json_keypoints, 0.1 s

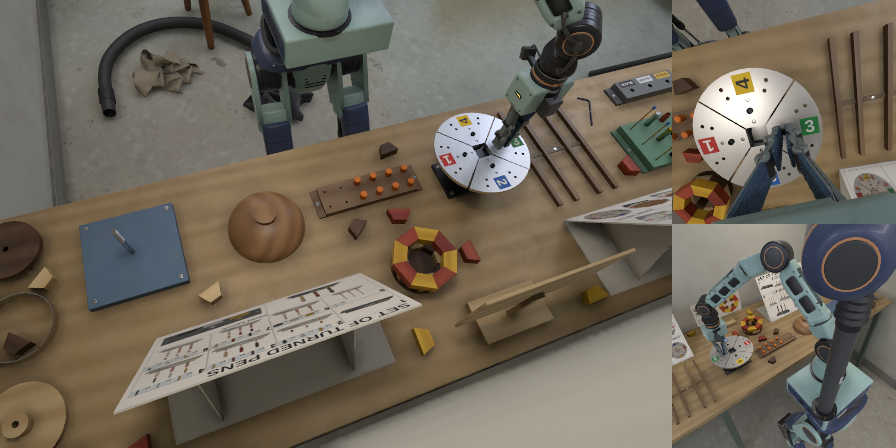R 448 292 944, 0 -1 -100, -5 100 -1, 8. Base. Camera 855 -318 1662, -40 22 -89, 34 94 8
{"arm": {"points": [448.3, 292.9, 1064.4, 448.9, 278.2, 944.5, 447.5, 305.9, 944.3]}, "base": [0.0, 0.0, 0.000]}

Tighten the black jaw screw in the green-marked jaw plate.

{"arm": {"points": [448.2, 292.9, 1064.1, 447.5, 282.1, 944.2, 448.6, 302.0, 944.1]}}
